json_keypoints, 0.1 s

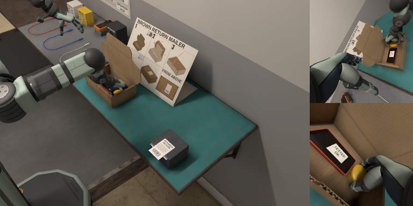R 556 -70 881, -1 0 -100, 100 0 -1, 48, tips 13 8 105, 18 69 105, 4 69 105, -11 62 102. L 495 192 1139, 8 -6 -100, -83 54 -10, 81, tips 13 10 103, 18 -89 104, 3 -89 105, -11 -90 102. Base. Camera 20 -966 1868, 46 53 -72, 76 -65 1
{"right": {"points": [556.9, -69.9, 1001.1, 521.6, -69.8, 881.5, 589.5, -69.8, 880.7], "thumb": [13.0, 8.2, 104.5], "index": [17.6, 68.6, 105.3], "middle": [4.1, 68.7, 105.3], "ring": [-10.6, 62.3, 102.1]}, "left": {"points": [485.1, 199.0, 1258.1, 453.0, 219.6, 1133.7, 536.9, 165.0, 1143.7], "thumb": [12.6, 10.3, 103.3], "index": [17.7, -89.0, 104.3], "middle": [3.4, -89.5, 105.3], "ring": [-10.6, -90.1, 102.1]}, "base": [0.0, 0.0, 0.000]}

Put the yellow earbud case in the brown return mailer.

{"right": {"points": [556.9, -70.2, 1001.2, 521.0, -70.0, 881.6, 590.2, -70.0, 880.8], "thumb": [12.8, 7.4, 104.5], "index": [17.4, 69.3, 105.1], "middle": [4.1, 69.5, 105.3], "ring": [-10.6, 63.1, 102.1]}, "left": {"points": [491.6, 192.6, 1255.4, 455.9, 211.9, 1131.8, 542.7, 161.7, 1139.8]}, "base": [0.2, -0.1, 0.000]}
